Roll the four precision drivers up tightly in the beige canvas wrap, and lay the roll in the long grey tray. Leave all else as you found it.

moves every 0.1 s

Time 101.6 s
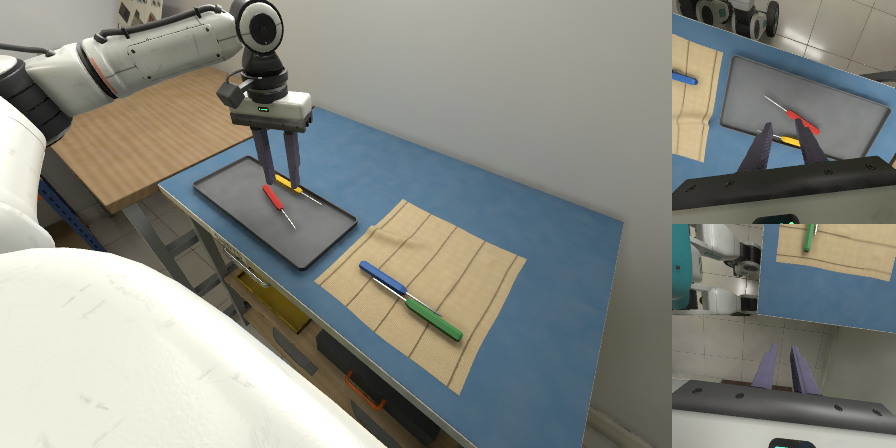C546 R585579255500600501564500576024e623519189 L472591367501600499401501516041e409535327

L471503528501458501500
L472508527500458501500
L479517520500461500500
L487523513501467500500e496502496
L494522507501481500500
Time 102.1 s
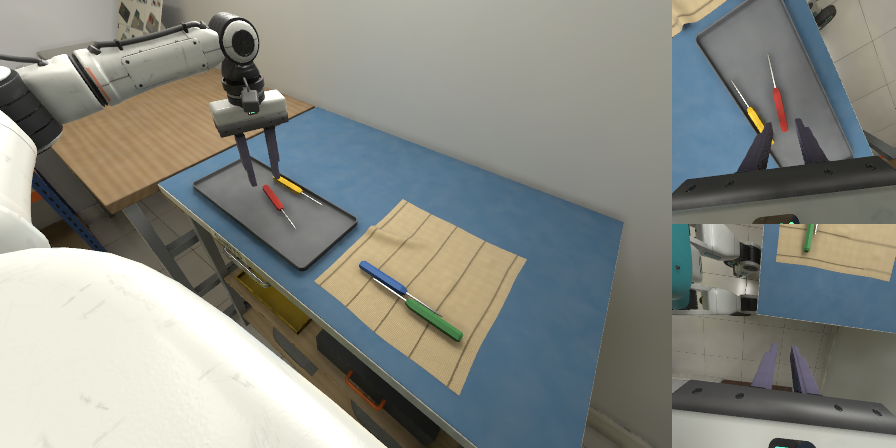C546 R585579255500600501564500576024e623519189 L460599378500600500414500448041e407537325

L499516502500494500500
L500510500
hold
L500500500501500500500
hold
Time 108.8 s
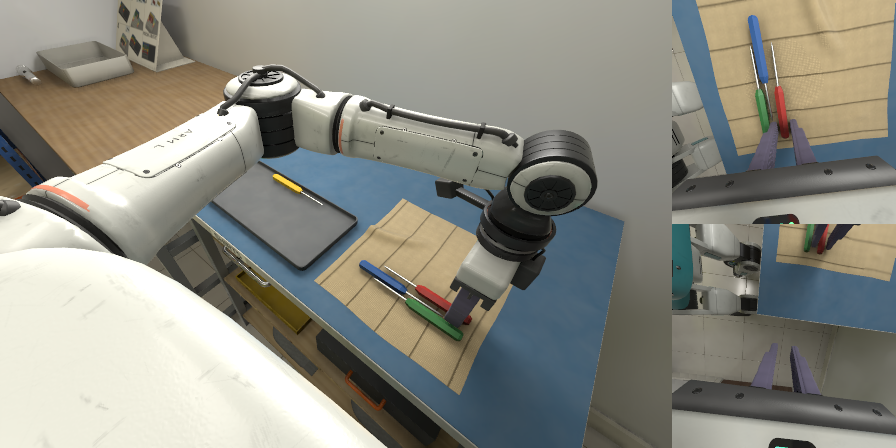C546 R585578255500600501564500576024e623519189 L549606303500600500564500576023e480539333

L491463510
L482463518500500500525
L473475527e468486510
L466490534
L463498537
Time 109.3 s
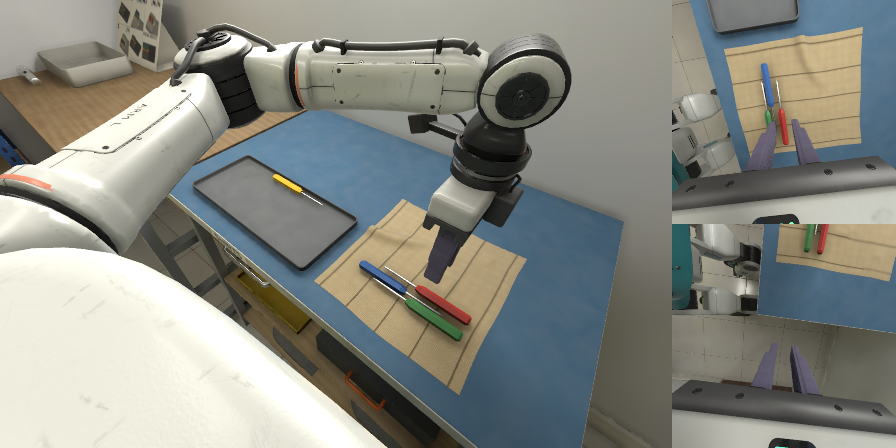C546 R585578255500600501564500576024e623519189 L537591315500600500564500576040e466533337

L463500537
L463500538
L464500538
L464500537e461500499
Re500500502 L463500537e462499496
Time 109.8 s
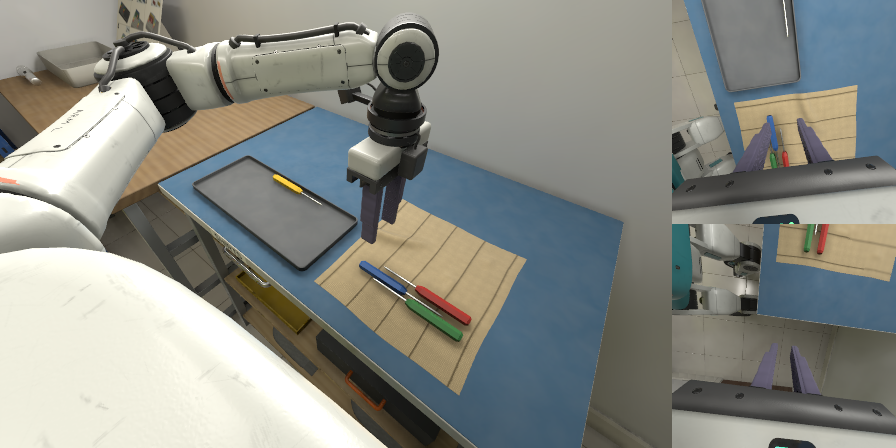C546 R585579255500600501564500576024e623519189 L517592336500600500564500576048e442536338

L463501537e466501495
L463501538e469503494
L464498538e472499493
L463500537
L463500537
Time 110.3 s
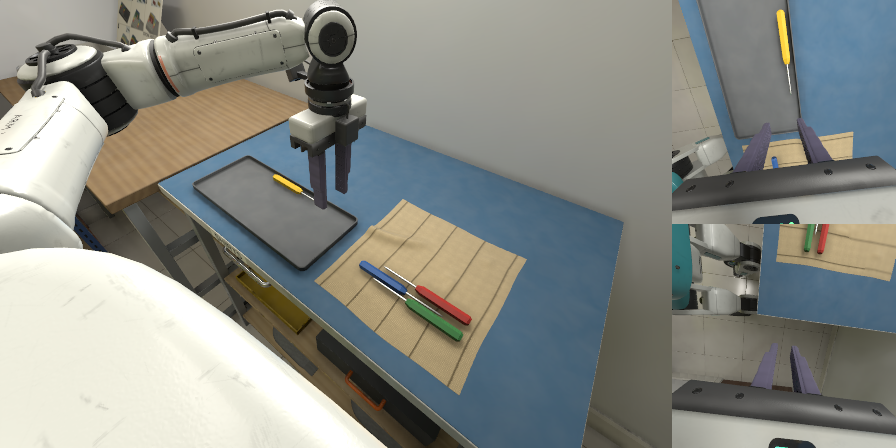C546 R585579255500600501564500576024e623519189 L496591356500600499565500576048e425535334

L463500537
L464500538501501500500
L464500538
L463501537
L464503536
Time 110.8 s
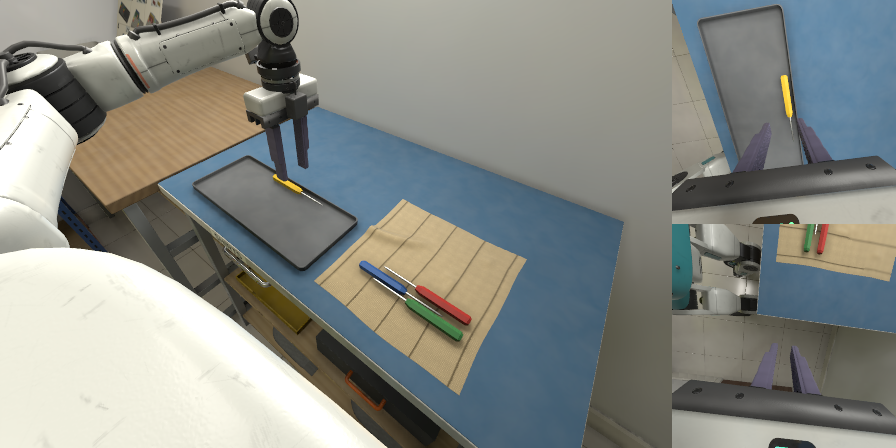C546 R585578255500600501564500576024e623519189 L473591379500600500565500576048e416537331

L469512532e496501498
L475522526e498502499
L485525515
L495522505
L500513501
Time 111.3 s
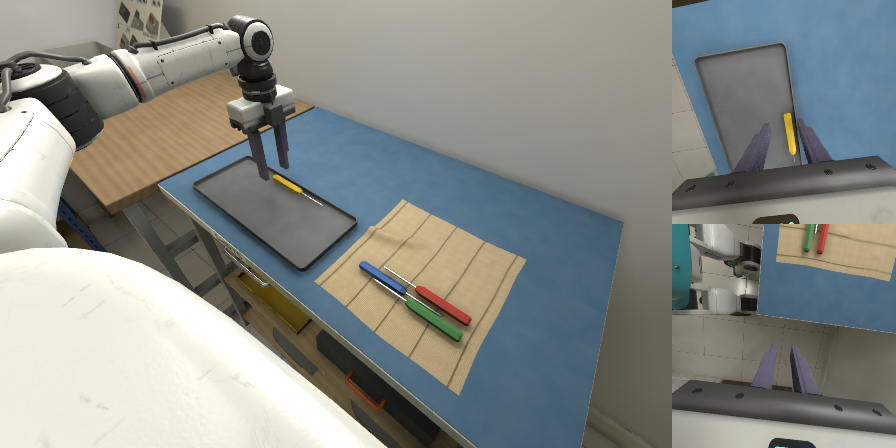C546 R585579255500600501564500576024e623519189 L464602388500600500565500576048e415539331

hold
hold
hold
L500500500
L499502499
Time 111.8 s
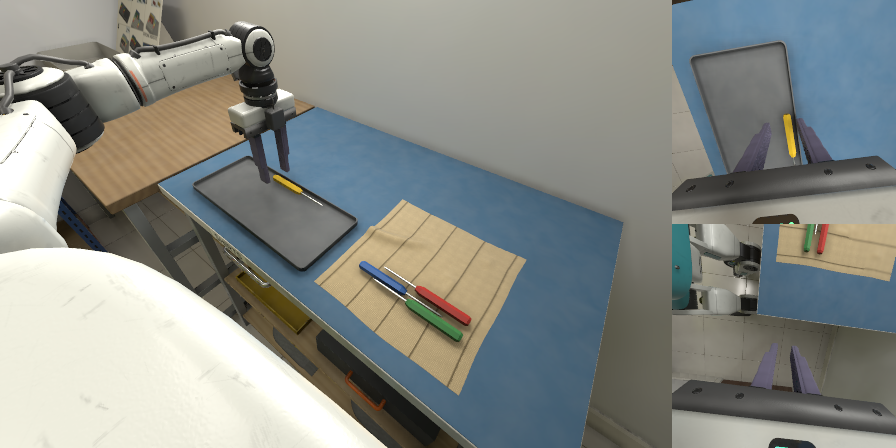C546 R585579255500600501564500576024e623519189 L464603388500600500565500576048e415539331

L497504498500499500500
L498505499
L500505500
L500505500
L499504498
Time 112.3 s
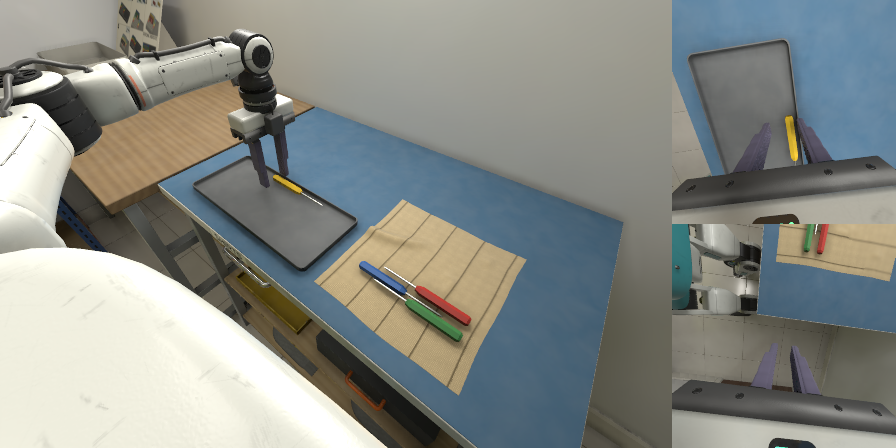C546 R585579255500600501564500576024e623519189 L463606387500600500565500576048e414540330

L497502496
L496500496
L496500496
L496500495
L497500495
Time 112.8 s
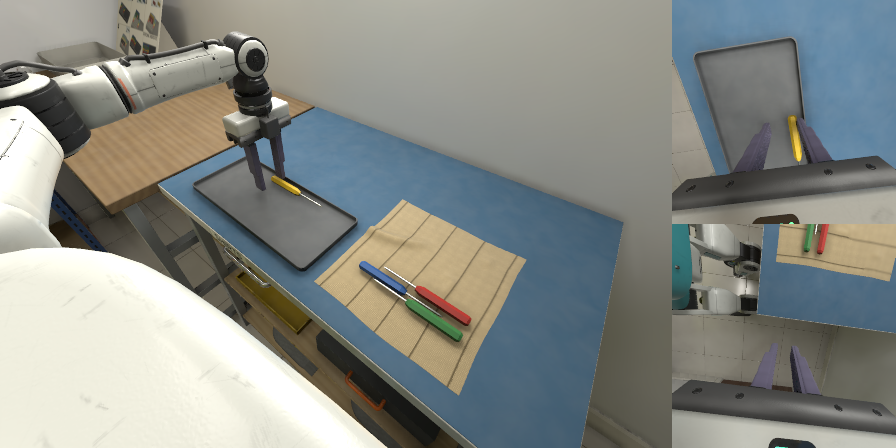C546 R585579255500600501564500576024e623519189 L461606385500600500565499576049e411540328

L498502497
L499505499
L499507500
L499507501
L500505500
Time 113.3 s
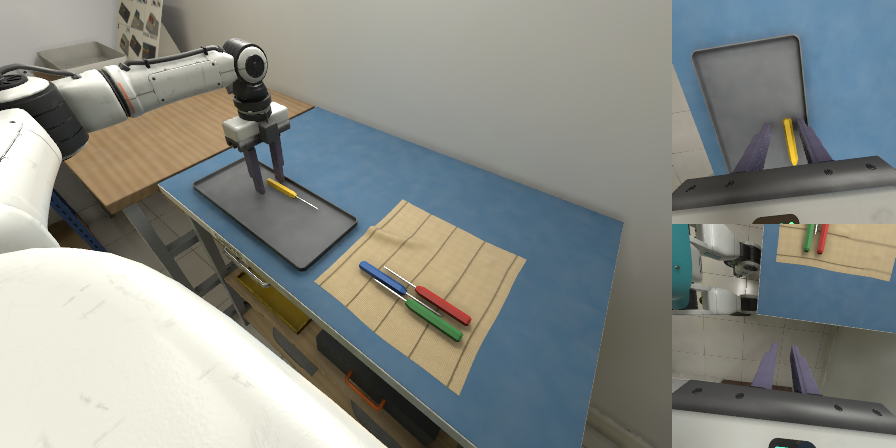C546 R585579255500600501564500576024e623519189 L461608385500600500565500576048e411540328

hold
hold
L500500500500500500460
L500500500500500500460
L500500500500500500460
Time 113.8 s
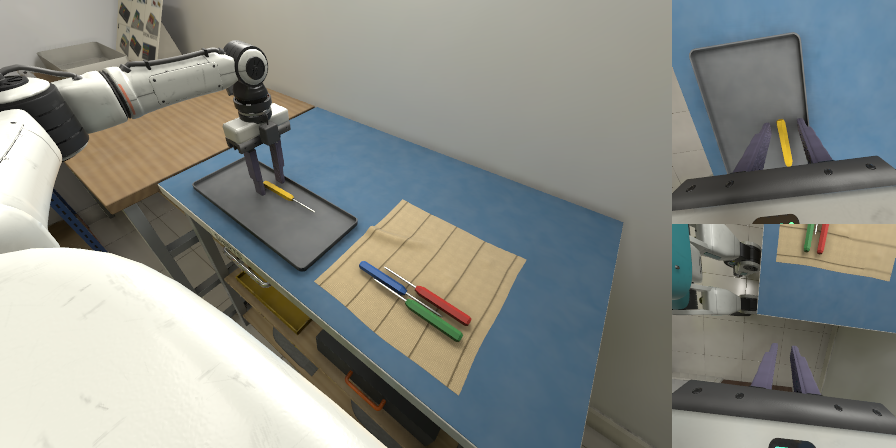C546 R585579255500600501564500576024e623519189 L461609385500600500565500576048e411541328

hold
L500500500500500500462
hold
hold
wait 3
L500486500
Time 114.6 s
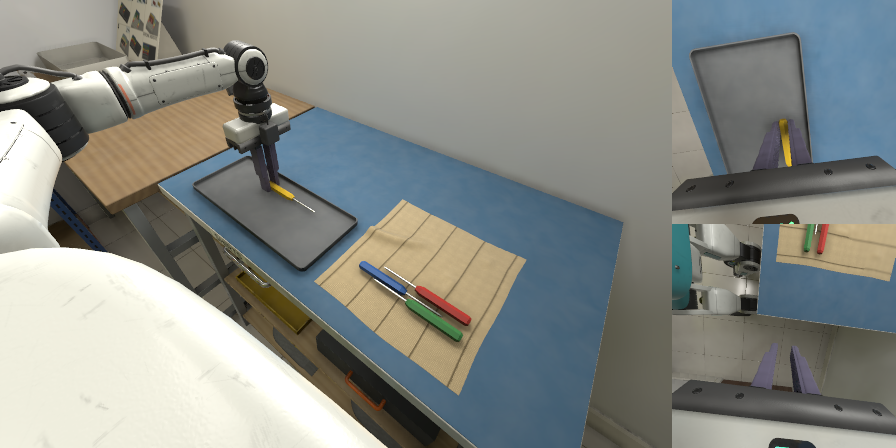C546 R585579255500600501564500576024e623519189 L461608384500600500565500576015e411541328

L502471498
L512465489
L523469479
L532482471
L537495467499500500500e509496504
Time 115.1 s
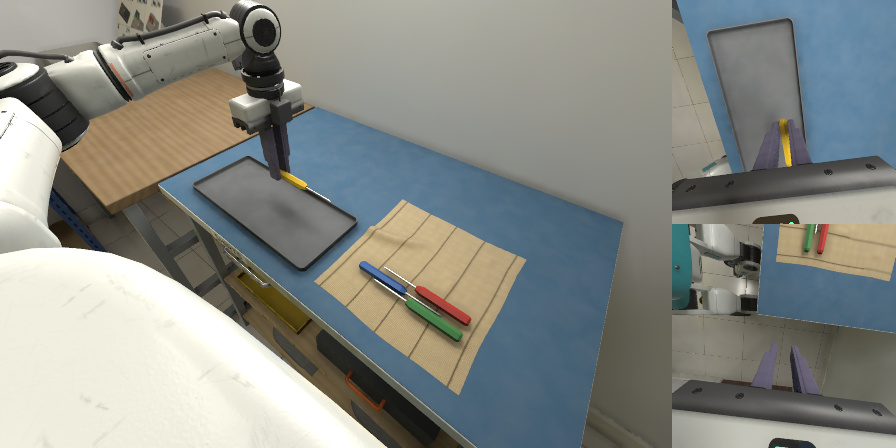C546 R585579255500600501564500576024e623519189 L472594375500600501564499576015e412538329

L538501465e511496505
L539501464
L539501464
L539501464
L539502464
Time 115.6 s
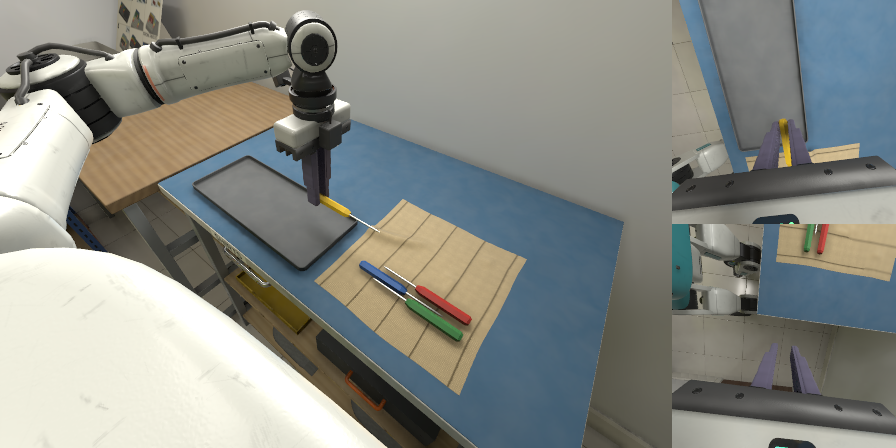C546 R585578255500600501564500576024e623519189 L494595355500600500564500576015e421537333

L539501464
L539501465e529496508
L539502465
L538506466
L534512468
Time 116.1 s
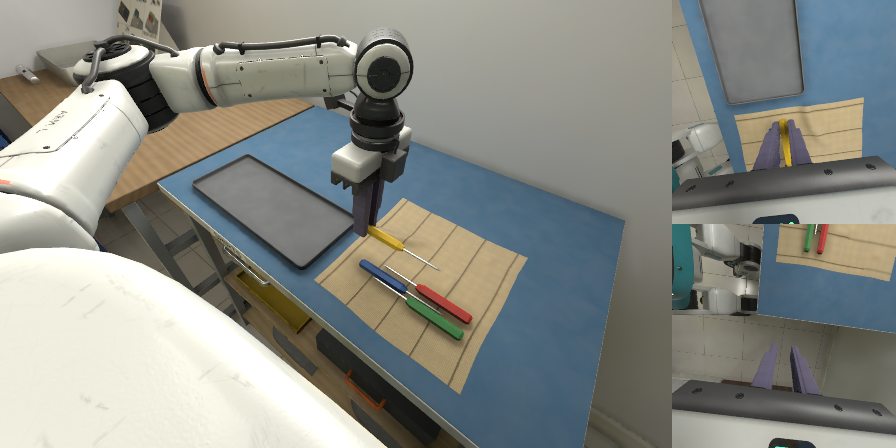C546 R585578255500600501564500576024e623519189 L517597334500600500564500576015e442536338

L523522478
L512529489
L504526496
L501518499
L500509500
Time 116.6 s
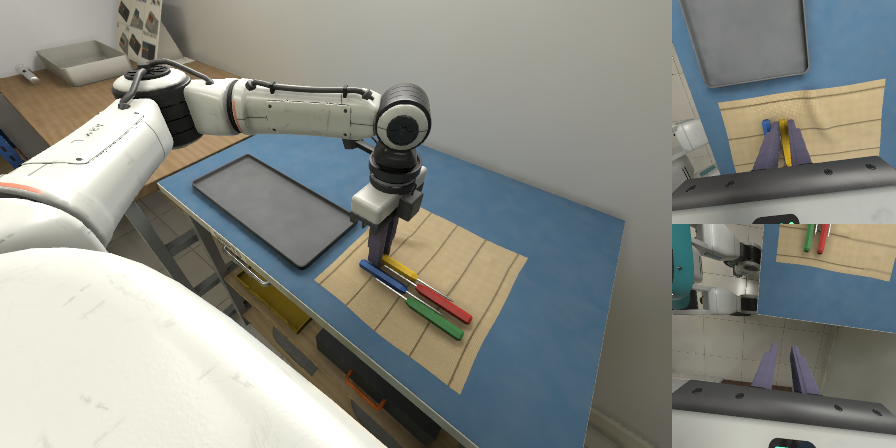C546 R585578255500600501564500576024e623519189 L520608331500600500564500576015e445541338

hold
hold
hold
hold
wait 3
R490504506 L500500501500500500510
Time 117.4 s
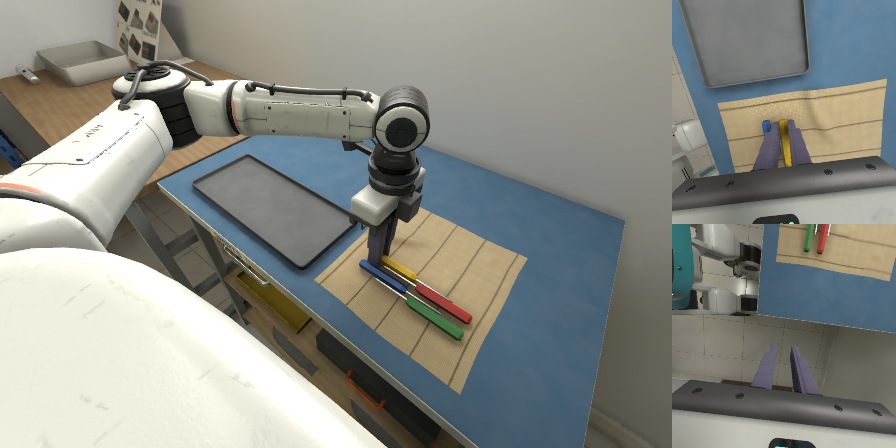C546 R585578255500600501565500576024e623519189 L520608331500600500565500576015e445541338

R478508512 L499498500500500500508
R468511518 L497487498
R462513521 L494476492
R459514522e489492546 L485478478
R459514522 L474487464
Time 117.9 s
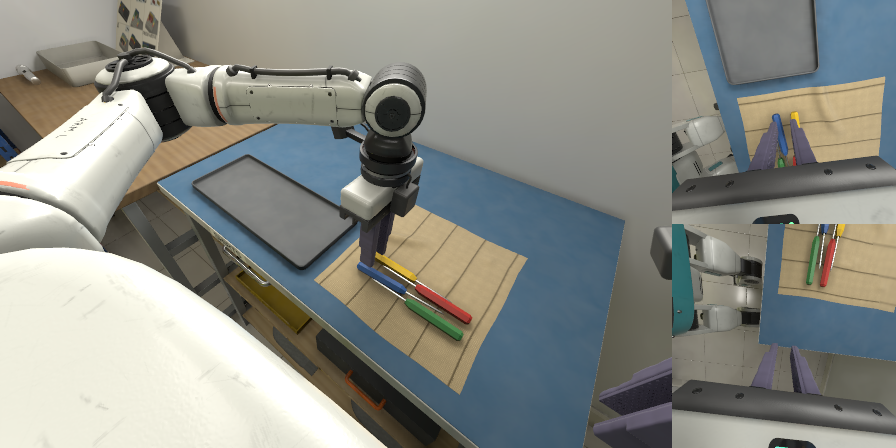C546 R563585267500600500564500576024e617515215 L514599322501600500565499576023e440538338

R459514522 L470496459
R459515522 L471503460
R460516523 L480512472
R462519522 L490518486
R469525520e476506535 L496514494
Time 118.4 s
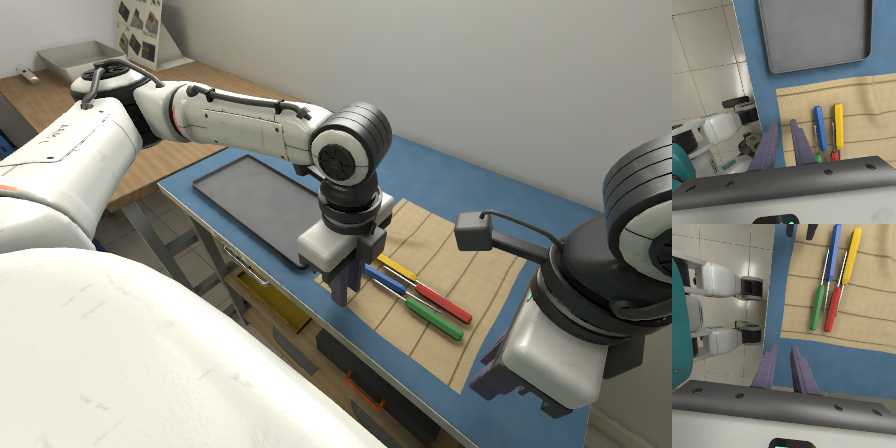C546 R543594277500600500564500576024e607516235 L505605309500600500564500576023e435540337

R476530517e481512528 L499505498
R484527513e486512520
R490520508e492511512
R495510504
hold
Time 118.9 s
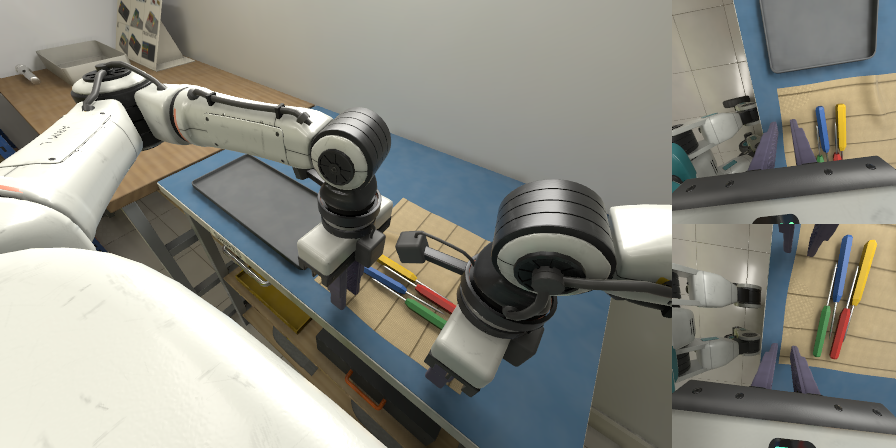C546 R537605282500600500564500576024e600521245 L505605309500600500565500576023e435541337

R501500500
hold
R500501500 L500501500
R500506501 L502506501e502500500
R501511501 L503512501500499500500e504502500
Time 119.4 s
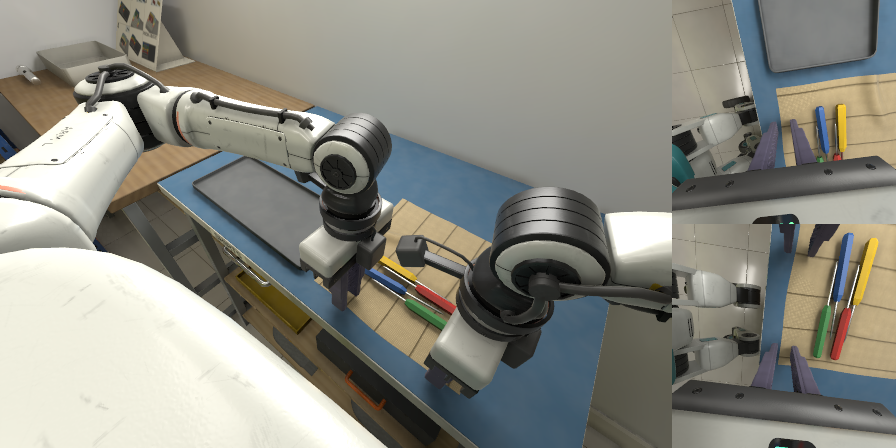C546 R537607283500600501564500576024e600522245 L505607309500600500564500577023e435542337

R501511501 L502512501
R500508500 L501508501
hold
hold
R500503500499499500476 L500503500500500500477
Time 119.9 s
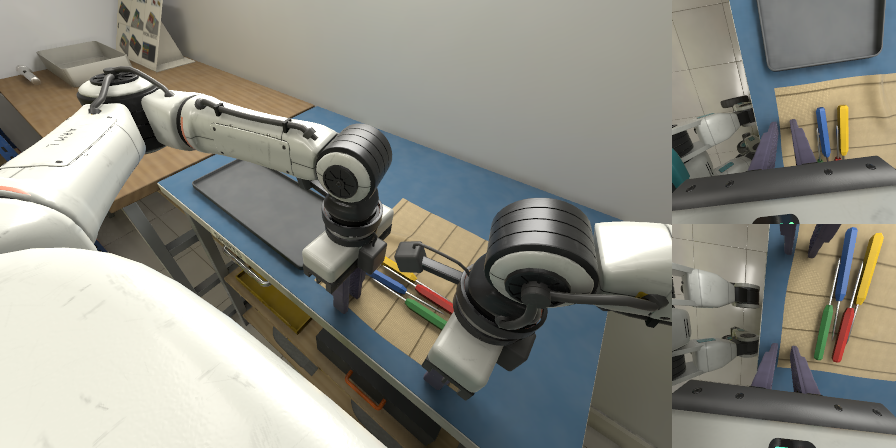C546 R537609283500600501564499576024e600524246 L506609310500600500564500577023e436542337

hold
hold
hold
hold
hold
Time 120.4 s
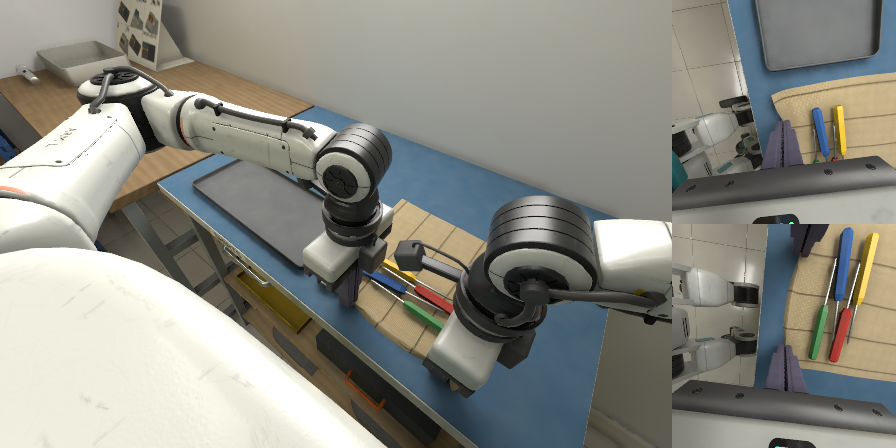C546 R537609283500600501564499577001e600523246 L506609310501600501564499577002e436542337

hold
hold
hold
hold
R494500492 L494500493
R489497487 L489496488
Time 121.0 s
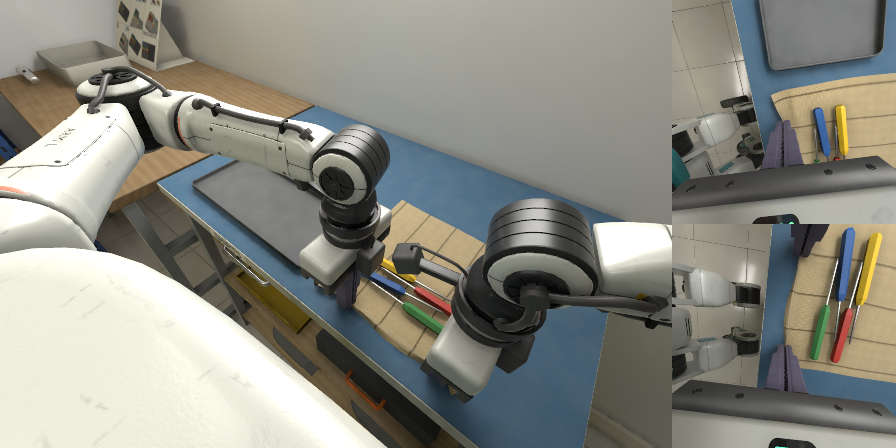C546 R536609281500600501564500577001e600523246 L504609308501600501564499577002e435542337

R486495484 L486495484
R487494484 L486495484
R494491492 L493491493
R503487503 L503487504
R512485513 L511485513
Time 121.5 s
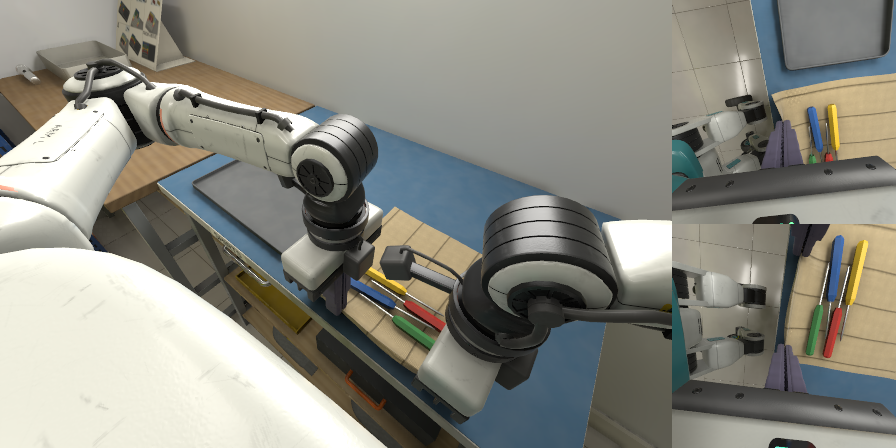C546 R533603278500600500564500577001e599521246 L502604305500600500564500577002e433540337

R518485521 L518485520
R523490528 L524490528
R528496532 L528497532e517497503
R530501534 L529501535e519498503
R529504534 L529504534e519500502
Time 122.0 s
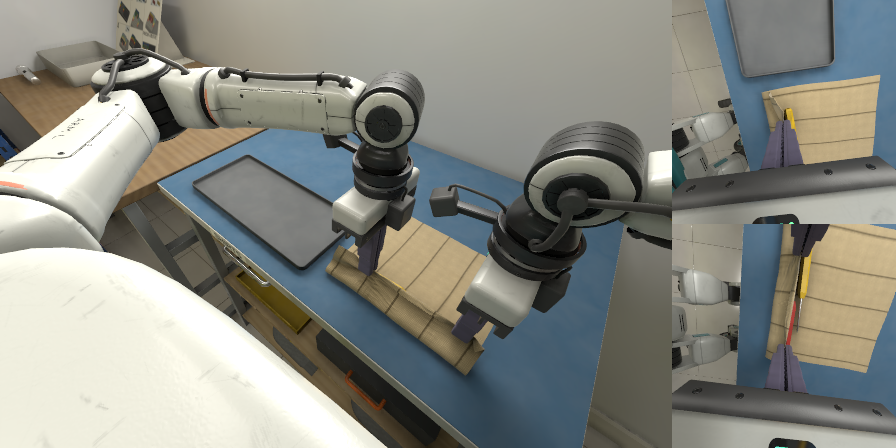C546 R547600295499600500564501577001e601522244 L515600321500600499564501577002e441538338

R524507528 L524507528
R518509521 L518508521
R511511513 L511510513
R505512506 L505512507
R501511501 L501512502
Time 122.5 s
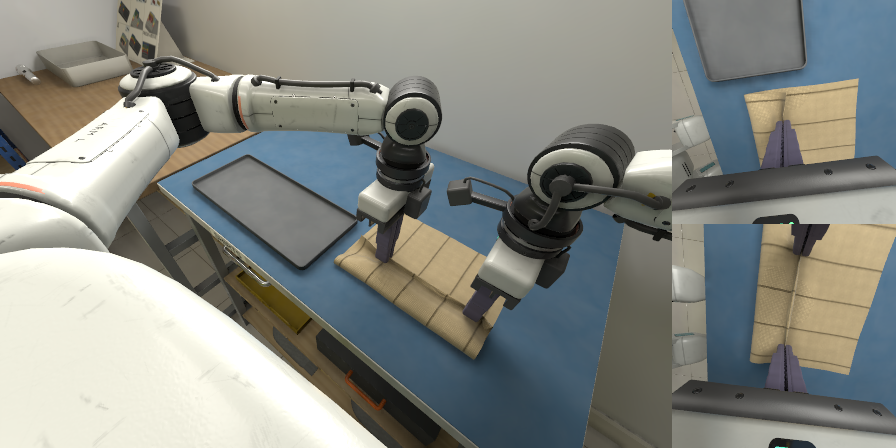C546 R554606303500600500564500577001e601526245 L522606330500600500564500577002e448540339

R498509499 L499510498
R496505496 L496506495
R495502495 L495502495
R497502496 L496504496
R498503497500500500511 L497504497499500501511
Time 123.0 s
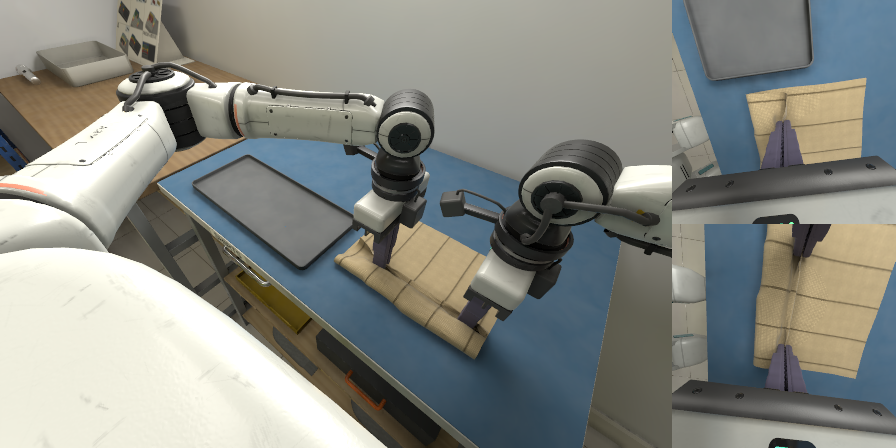C546 R552608301500600501564500577001e601527245 L521608328501600501564499577002e446542338

R499503498
L498503498
hold
hold
hold
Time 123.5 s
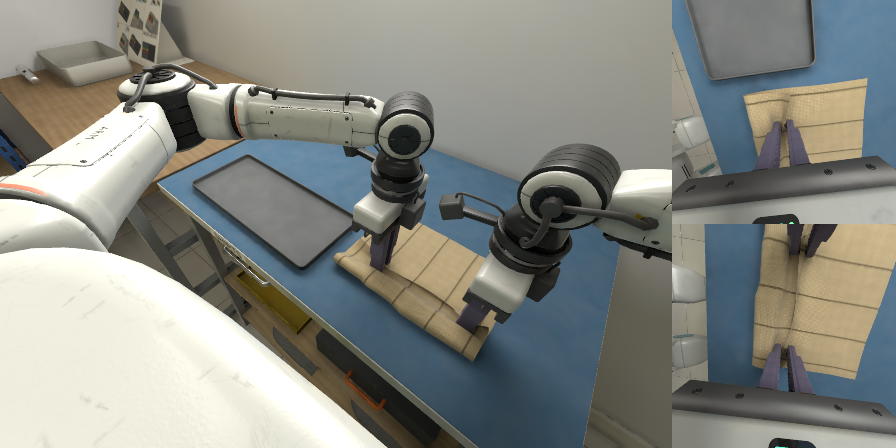C546 R552609301500600500564500577012e601527245 L521609328500600500564500577012e446542338

R500499500500500501500 L499500500
R501494501502500503500 L500495500498500497500
R501489502505500505500 L501489501496500494500
R497484502 L500484500
R492484501501500501495 L497483497499500499495
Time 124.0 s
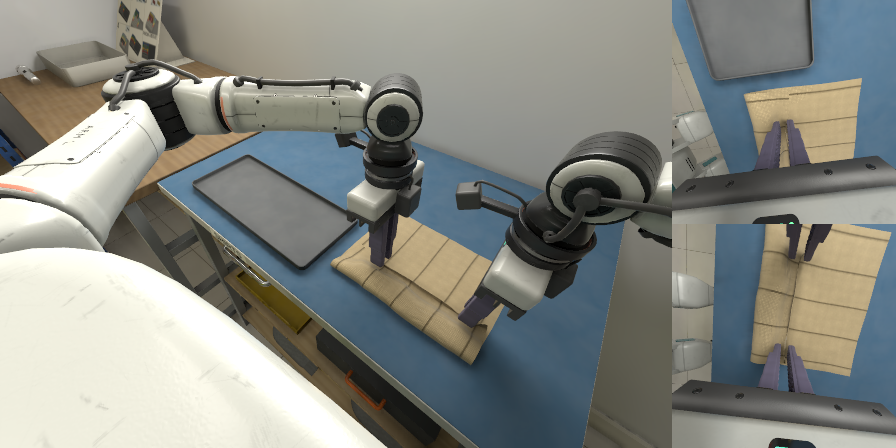C546 R551603301495600505564499577012e604526242 L521603328505600496564499577013e442541338

R482489497e492490506 L490489490
R473495493 L483496484
R474502492 L483502485
R481505493 L488505488499500500500e489498499
R491505496e498504503 L494505493e494498499
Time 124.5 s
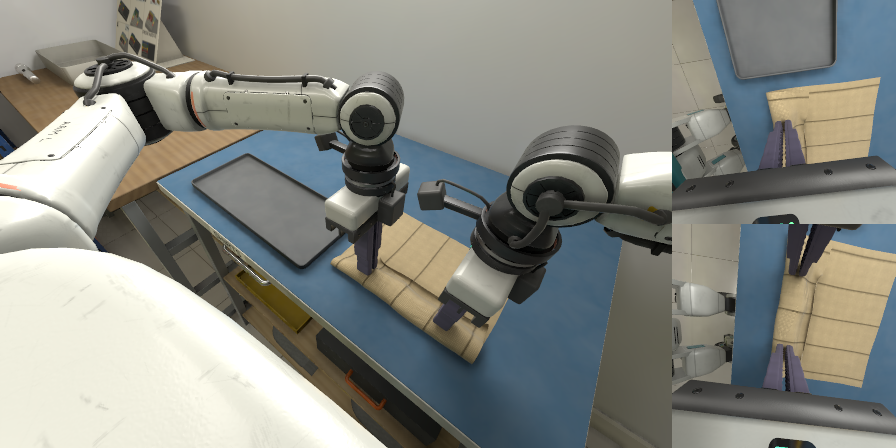C546 R540602298495600505564499577005e600523246 L514602321506600496564500577005e436539337

Re500500501
hold
hold
R499505499 L499505499
R499509499 L499508499
